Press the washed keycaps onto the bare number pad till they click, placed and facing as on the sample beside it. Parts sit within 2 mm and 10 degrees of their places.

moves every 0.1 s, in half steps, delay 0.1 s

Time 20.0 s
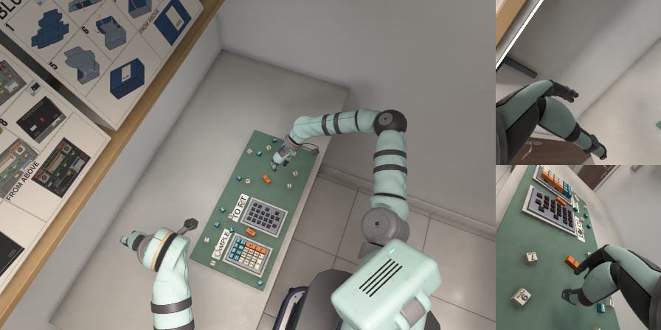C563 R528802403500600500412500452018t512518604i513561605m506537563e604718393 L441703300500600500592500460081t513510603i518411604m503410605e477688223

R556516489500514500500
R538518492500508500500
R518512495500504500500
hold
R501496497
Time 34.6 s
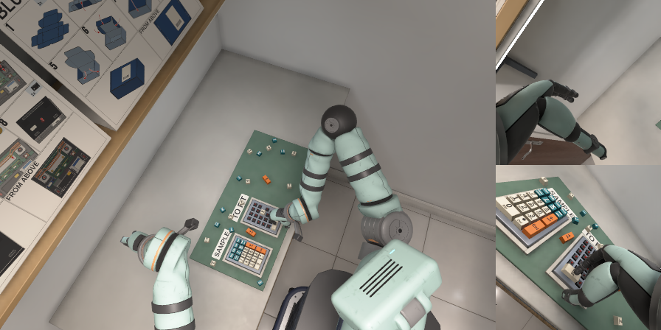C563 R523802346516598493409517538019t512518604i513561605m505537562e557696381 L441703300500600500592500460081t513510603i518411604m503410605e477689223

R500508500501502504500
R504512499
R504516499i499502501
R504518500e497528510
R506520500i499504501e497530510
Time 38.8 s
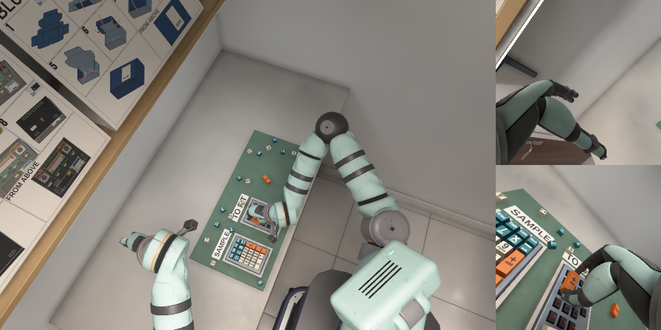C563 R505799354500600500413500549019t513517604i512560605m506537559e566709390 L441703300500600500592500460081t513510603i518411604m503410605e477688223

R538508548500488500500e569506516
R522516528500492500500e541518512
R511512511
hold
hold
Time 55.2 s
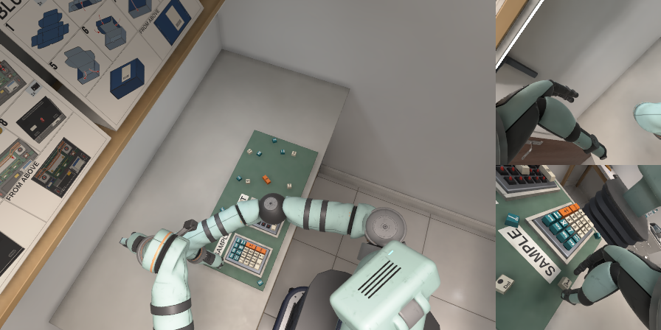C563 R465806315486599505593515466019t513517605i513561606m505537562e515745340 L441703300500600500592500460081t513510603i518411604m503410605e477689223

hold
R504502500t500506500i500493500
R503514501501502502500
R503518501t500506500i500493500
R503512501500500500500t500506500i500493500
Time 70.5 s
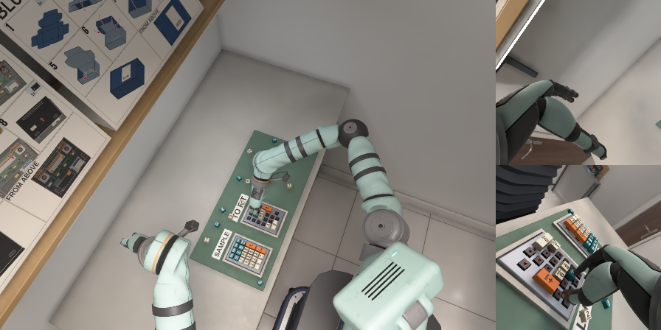C563 R503804362499600499460498409018t513517605i513559604m505537562e576732395 L441703300500600500592500460081t513510603i518411604m503410605e477689224

R504520505
R504516505i499504502
R504500505
R505484507
R507476517502508499500
R512476532502518499500i500499500
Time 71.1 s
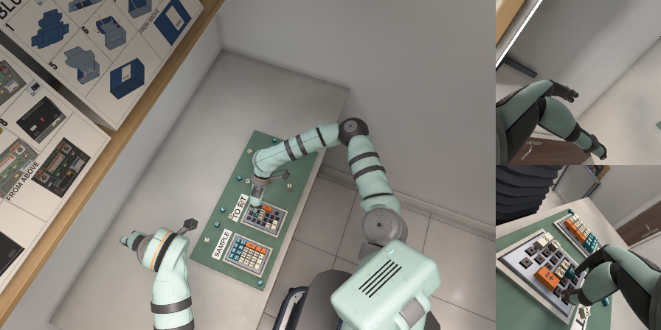C563 R503801365500600499457499410020t513517605i512563606m505537562e578730395 L440704301500600499592500460081t513510603i518411604m503410605e477689224

R521484560503530501500
R530492587501542502500i500498499
R532508599500548500500e543486500
R527522597502546499500
R519526572502536499500
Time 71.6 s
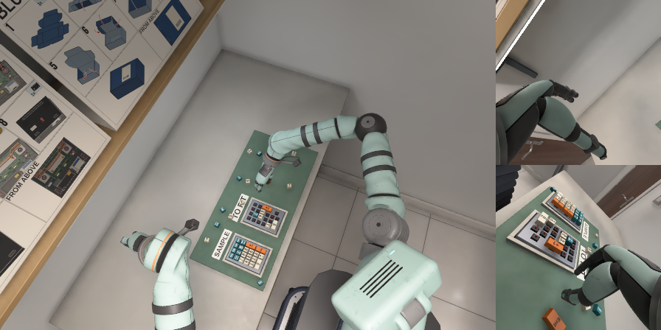C563 R510802388500600500427500432019t513517605i512561605m505537562e590726396 L441703300500600500592500460081t513510603i518411604m503410605e477689223

R513526544502524499500
R507514519
hold
R501496497500500500500
hold
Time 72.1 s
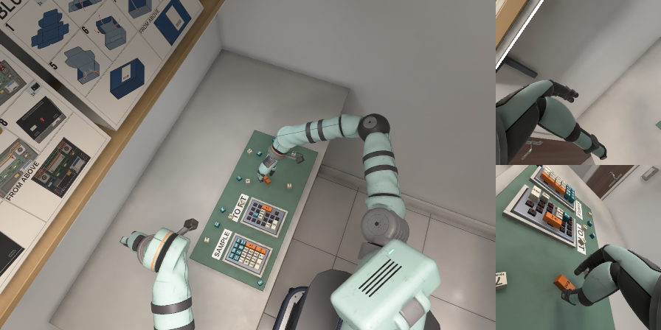C563 R512806395500600500420500440019t513517605i512561605m505537562e591727396 L441703300500600500592500460081t513510603i518411604m503410605e477689223

R501498497
R501500497t500503500i500498500
R501508497500502500500t500506500i500495500
R501518497500506500500
R501516497t500505500i500495500
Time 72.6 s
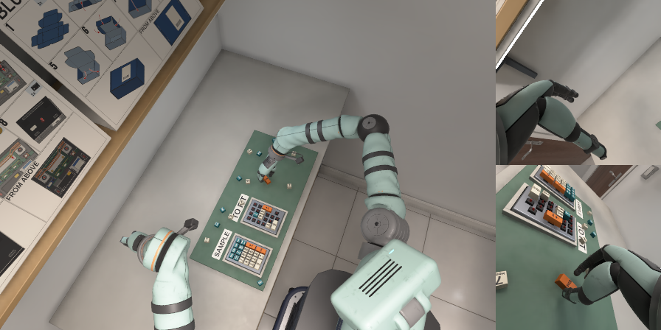C563 R512809395500600500418500442013t513522605i513557605m505537562e591728396 L441703300500600500592500460081t513510603i518411604m503410605e477689223

R501506497t500505500i500495500
R501500497t500505500i500495500
R501498497t500505500i501495500
Rt500505500i501495500
Rt500503499i500497499
Rt500503499m500500498
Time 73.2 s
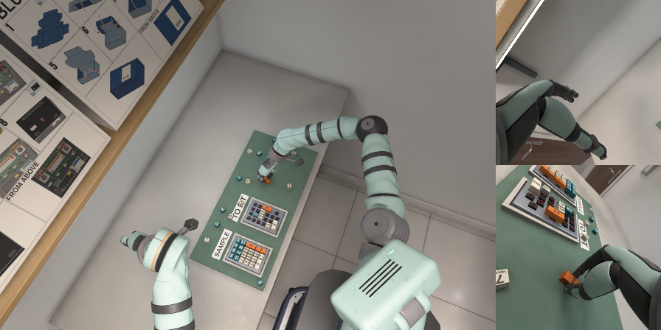C563 R512810395500600500418500442005t513527605i513552606m505537562e590729396 L441703300500600500592500460081t513510603i518411604m503410605e477689223

R501494497t500503498m500500497
R501482497
R502468495
R507460478500492500500
R511458457500482500500
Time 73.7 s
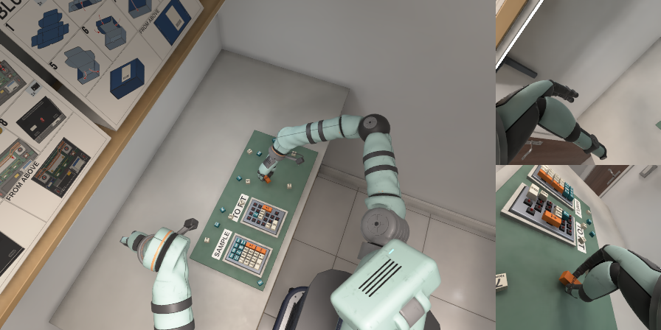C563 R512805393500600500420500440005t513527604i513552605m505537559e592726396 L441703300500600500592500460081t513510603i518411604m503410605e477689223

R518462424500468500500
R523470394500456500500
R528482384500452500500e493490498
R529496386500452500500e483498500
R522508412498462501500
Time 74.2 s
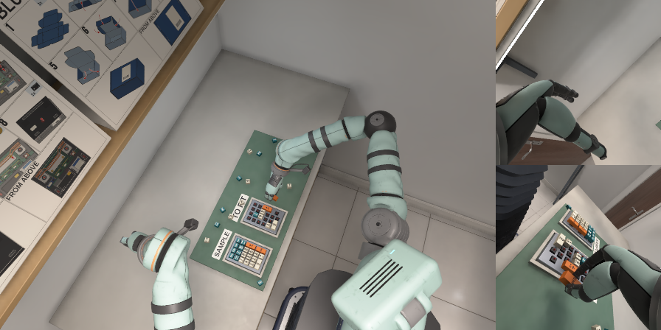C563 R519799367499600501448501414005t513527604i513552605m505537559e593722395 L441703300500600500592500460081t513510603i518411604m503410605e477688223

R513516446497476499500
R506510472499488498500
hold
hold
hold
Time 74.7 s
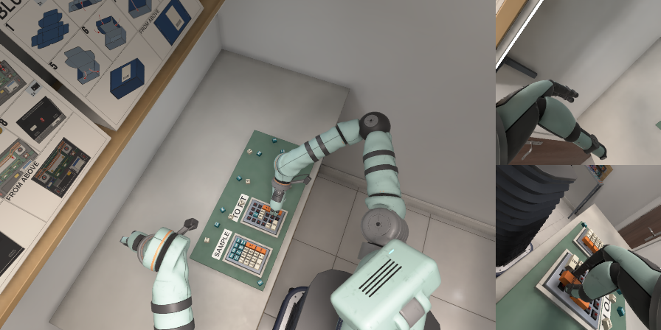C563 R521802359500600500458500409005t513527604i513552605m505537559e591724395 L441703300500600500592500460081t513510603i518411604m503410605e477689223

hold
R502508499495502504500t500502500m500500499
R503518501492502507500t500501500i500499500
R503514501t500499500i500501500m500500501
R502506499t500499500i500502500m500500501
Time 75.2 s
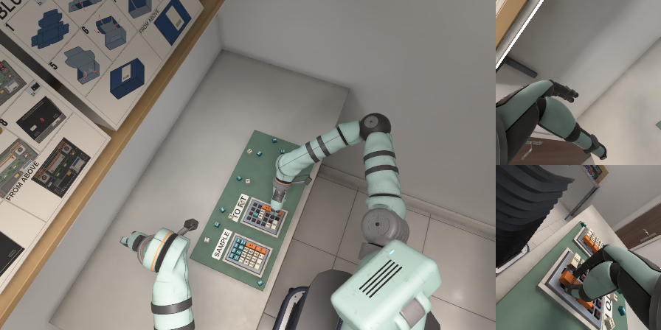C563 R521805360497600496458495410006t513526604i513552605m505537559e592726396 L441703300500600500592500460081t513510603i518411604m503410605e477689223

Rt500498500i500502500
R501494497t500497500i500503500
R502486499501500497500t500494500i500506500
R503480501503498497500t500494500i500506500m500500501
R506482510506496498500t500495500
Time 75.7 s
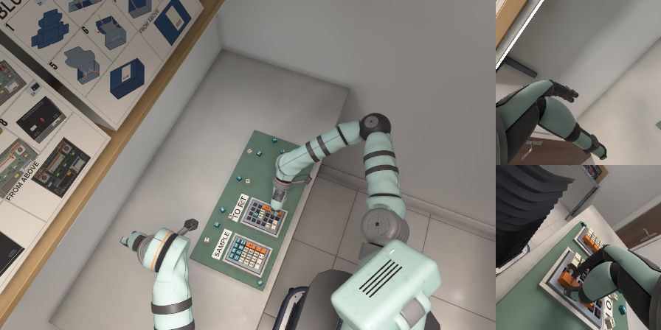C563 R521803360498600498458497409014t512521604i513558605m505537560e592725395 L441703300500600500592500460081t513510603i518411604m503410605e477689223

R509488522505498496500m500500501
R508494521m500500501
R507498512
R504498505m500500501
hold
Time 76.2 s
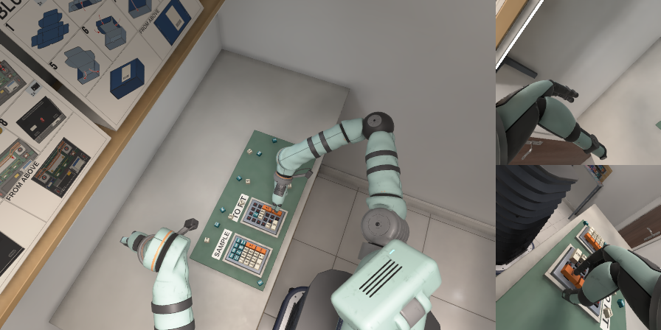C563 R522802365500600500459500409018t512518604i513560605m505537561e593724395 L441703300500600500592500460081t513510603i518411604m503410605e477689223

Rm500499501
hold
R501498497
R501504497
R501510497
R501512497
R501518497
